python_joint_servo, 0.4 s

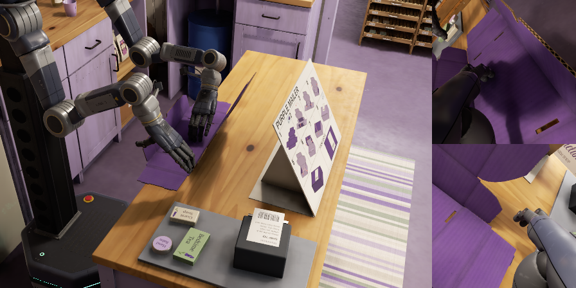R joints 13 29 -8 91 8 -95 -5, 522 -233 970, -23 1 -97, 97 5 -23, 96, tips 15 -36 106, 21 130 107, 4 131 108, -12 131 104, -31 125 83. L joints 4 35 -18 62 46 -84 -79, 532 50 897, 7 -1 -100, -2 100 -1, 96, tips 15 37 106, 22 -130 107, 5 -132 107, -13 -131 104, -30 -124 85. Torso joints 688. Base. Camera 983 -1215 1810, -24 77 -59, 94 33 4
right.servo_j([0.231, 0.504, -0.148, 1.580, 0.146, -1.661, -0.084])
right.gripper.move(0.096)
right.move_thumb(0.015, -0.036, 0.106)
right.move_index(0.021, 0.130, 0.107)
right.move_middle(0.004, 0.131, 0.108)
right.move_ring(-0.012, 0.131, 0.104)
right.move_little(-0.031, 0.125, 0.083)
left.servo_j([0.072, 0.619, -0.306, 1.085, 0.803, -1.472, -1.373])
left.gripper.move(0.096)
left.move_thumb(0.015, 0.037, 0.106)
left.move_index(0.022, -0.130, 0.107)
left.move_middle(0.005, -0.132, 0.107)
left.move_ring(-0.013, -0.131, 0.104)
left.move_little(-0.030, -0.124, 0.085)
torso.move(0.688)
base.move(0.000, 0.000, 0.000)

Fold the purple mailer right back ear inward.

right.servo_j([0.228, 0.632, -0.122, 1.379, 0.203, -1.688, -0.091])
right.move_thumb(0.014, -0.036, 0.106)
right.move_little(-0.030, 0.125, 0.084)
left.servo_j([0.067, 0.626, -0.306, 1.032, 0.800, -1.439, -1.401])
left.move_thumb(0.015, 0.036, 0.106)
left.move_middle(0.004, -0.130, 0.109)
left.move_little(-0.030, -0.125, 0.083)
